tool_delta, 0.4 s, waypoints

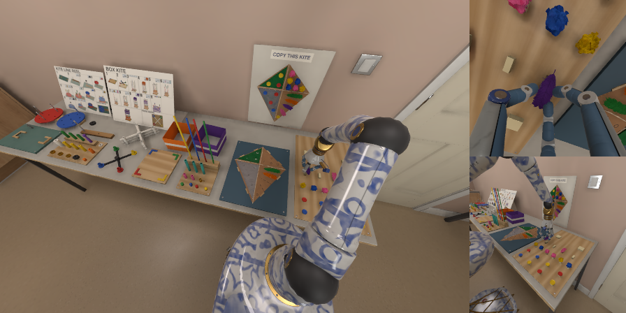R 394 725 463, 0 100 0, -97 0 25, 26, tips 0 -26 147, 14 9 145, -17 11 146. Base. Camera 1520, 0 80 60, 100 0 0

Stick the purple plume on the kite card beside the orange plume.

R522540483499500547486t500511496i501494499m504491497 B500500500
